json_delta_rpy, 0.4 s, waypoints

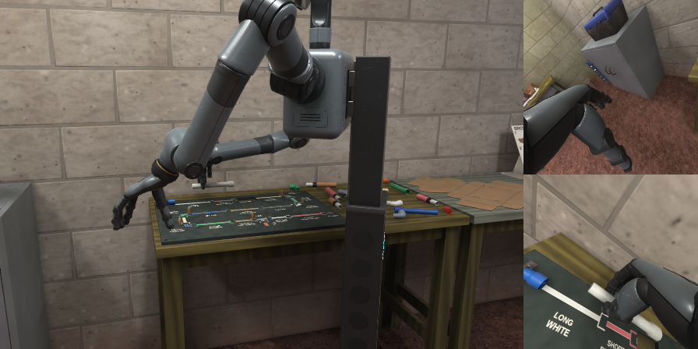R 566 -271 84, 1 0 -100, 51 -86 1, 13, tips 17 31 123, 25 60 125, 6 60 124, -14 43 56. L 385 453 181, 0 0 -100, -99 -13 0, 96, tips 17 13 122, 29 -106 123, 6 -107 125, -18 -107 121. Base. Camera -184 1354 543, 28 -93 -23, -96 -29 0

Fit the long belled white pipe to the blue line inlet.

{"right": {"position": {"x": -0.4, "y": -1.2, "z": -0.9}, "grip": 0.00, "thumb": {"thumb_x": 4.8, "thumb_y": 31.0, "thumb_z": -13.0}, "index": {"index_x": -1.0, "index_y": -16.6, "index_z": -6.5}, "middle": {"middle_x": 0.0, "middle_y": -13.5, "middle_z": -6.1}, "ring": {"ring_x": 0.2, "ring_y": -0.4, "ring_z": 0.4}}, "left": {"position": {"x": 1.0, "y": -1.5, "z": -0.1}, "rotation": {"roll": 0.1, "pitch": 0.0, "yaw": 0.0}}, "base": {"forward": 0.4, "left": 0.0, "turn_left": 1.3}}
